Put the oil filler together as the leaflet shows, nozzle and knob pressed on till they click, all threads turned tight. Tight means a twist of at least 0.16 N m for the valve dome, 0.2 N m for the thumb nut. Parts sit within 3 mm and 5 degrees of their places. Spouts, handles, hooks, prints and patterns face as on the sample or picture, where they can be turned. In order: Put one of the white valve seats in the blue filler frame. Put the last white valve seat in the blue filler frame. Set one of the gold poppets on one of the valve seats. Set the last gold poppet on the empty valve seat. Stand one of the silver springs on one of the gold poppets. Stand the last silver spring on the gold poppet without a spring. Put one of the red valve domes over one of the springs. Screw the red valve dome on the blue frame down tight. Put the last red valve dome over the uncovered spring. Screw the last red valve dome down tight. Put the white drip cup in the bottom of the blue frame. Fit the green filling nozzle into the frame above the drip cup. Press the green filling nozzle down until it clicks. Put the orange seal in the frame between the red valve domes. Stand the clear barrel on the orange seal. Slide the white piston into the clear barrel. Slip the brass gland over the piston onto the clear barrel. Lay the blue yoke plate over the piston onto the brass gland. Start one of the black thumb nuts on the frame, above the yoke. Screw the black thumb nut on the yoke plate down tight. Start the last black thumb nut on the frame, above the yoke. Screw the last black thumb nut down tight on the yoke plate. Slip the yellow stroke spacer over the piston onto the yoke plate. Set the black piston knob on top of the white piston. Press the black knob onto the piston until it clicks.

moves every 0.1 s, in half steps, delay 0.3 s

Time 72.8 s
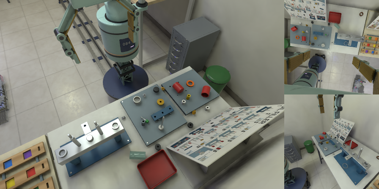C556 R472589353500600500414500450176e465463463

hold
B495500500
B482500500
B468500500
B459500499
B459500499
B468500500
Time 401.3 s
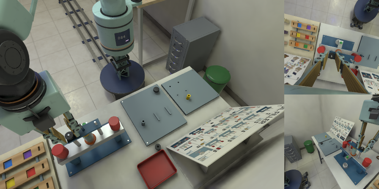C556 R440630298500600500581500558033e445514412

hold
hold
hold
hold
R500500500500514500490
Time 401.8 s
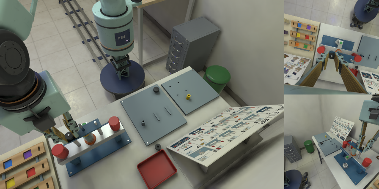C556 R440630298500600500581500558025e445514412

R500500500500538500500
R500500500500556500500
R500500500500560500500
R500500500500548500500
R500500500500524500500
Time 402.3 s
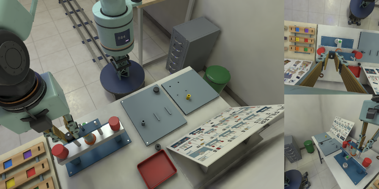C556 R440630298500600500593500538026e445514412

hold
hold
R500498500500502500510
R500498500500502500508
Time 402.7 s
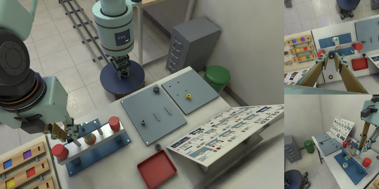C556 R440630298500600500599500517025e445514412

hold
R500500500500500500500
hold
hold
hold
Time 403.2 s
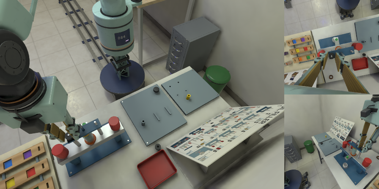C556 R440630298500600500599500516034e445514412

R500494500
R500486500
R500474500
R500462500
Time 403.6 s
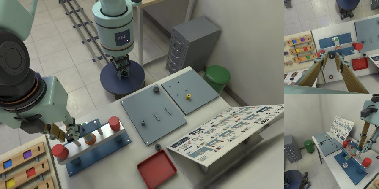C556 R440630298500600500599500517034e445514412

R504446501500498500500
R510436501
R520440503500496500500
R532452502
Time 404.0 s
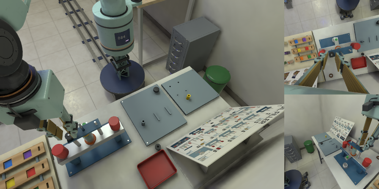C556 R440621298500600500598500517034e445511414

R548470505502496500500
R562488507502496500500
R576508507500494500500
R588524508500492500500
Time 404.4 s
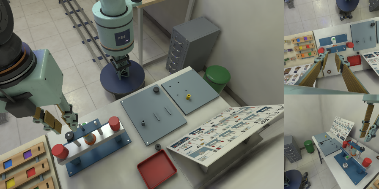C556 R447610299500600499598500520034e449508416

R592540509500490500500
R592550507500490500500
R588556508500490498500
R586560508500490498500
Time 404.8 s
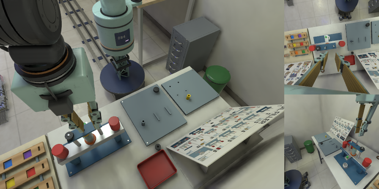C556 R465615300499600499597501526034e459508417

R581566509500488498500
R580568509500488498500
R576568507498490498500
R574570506498490498500
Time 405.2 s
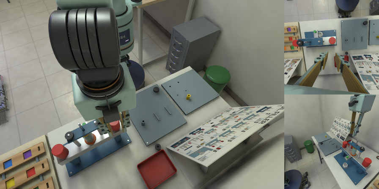C556 R484629302499600500594501534034e469511415

R572576508500490498500
R568578507500490498500
R566582505498490498500
R560582504498492498500
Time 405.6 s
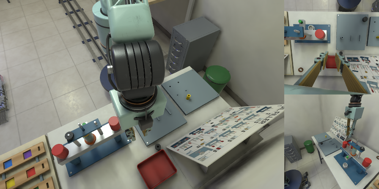C556 R499642304499600500592501540034e476516412

R552582505498492498500
R542576504498494498500
R528568504498496498500
R518562501
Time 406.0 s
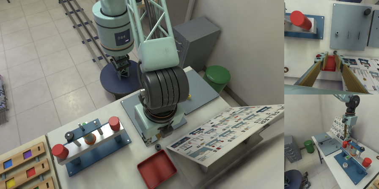C556 R514663305499600501588501547034e487527407

R508550501498498498500
R502538500
R500524500
R500514500
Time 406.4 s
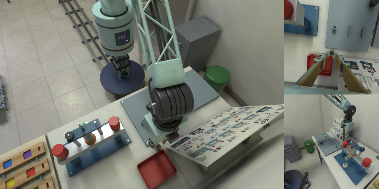C556 R519676306499600500587500549034e491532404

R500508500
hold
hold
R500500500500500500512
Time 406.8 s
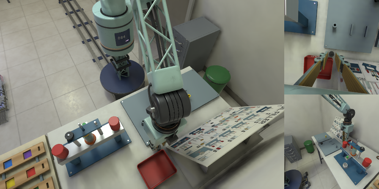C556 R519681306500600500587500549033e491535403

hold
hold
hold
hold
hold
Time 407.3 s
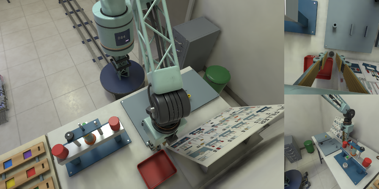C556 R519681306500600500587500549045e491535403

R500504500
R500512498
R503520496
R503528496
R502528498
R500520500
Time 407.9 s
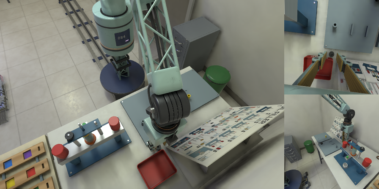C556 R519683305500600500587500549046e491537402

R500510500
hold
R500502500
hold
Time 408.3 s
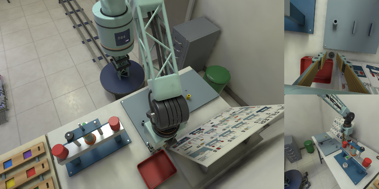C556 R519688305500600500587500549046e492539401

hold
R500500500500500500475
hold
hold
hold
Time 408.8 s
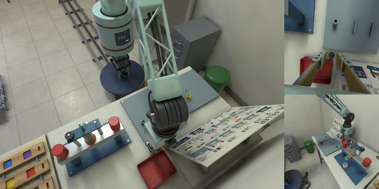C556 R519688305500600500587500549046e492539401

hold
hold
R500496500500500500493
R500490500500500500504
R498480502500496500500
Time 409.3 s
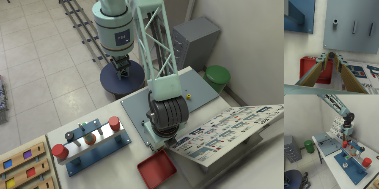C556 R519688305500600500587500549025e492539401

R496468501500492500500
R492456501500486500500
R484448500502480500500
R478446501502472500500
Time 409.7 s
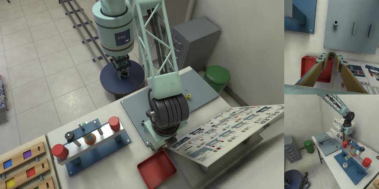C556 R519685305500600500586500551025e491538401

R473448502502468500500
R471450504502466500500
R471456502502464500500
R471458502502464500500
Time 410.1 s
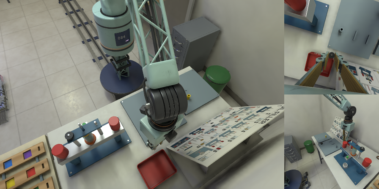C556 R515674305500600500575500566025e489532404

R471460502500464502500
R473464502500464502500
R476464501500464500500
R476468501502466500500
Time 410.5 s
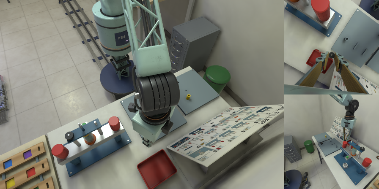C556 R508663306500600500551500586025e483523408

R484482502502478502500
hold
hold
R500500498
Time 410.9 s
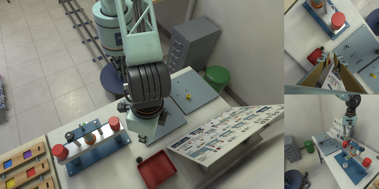C556 R503656306500600500531500595020e480520410

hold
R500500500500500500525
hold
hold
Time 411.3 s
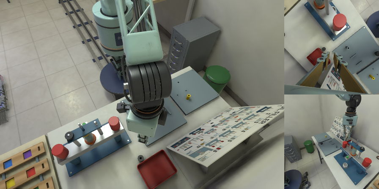C556 R503656306500600500529500596020e480520410

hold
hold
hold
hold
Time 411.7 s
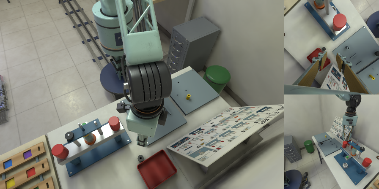C556 R503656306500600500529500596045e480520410

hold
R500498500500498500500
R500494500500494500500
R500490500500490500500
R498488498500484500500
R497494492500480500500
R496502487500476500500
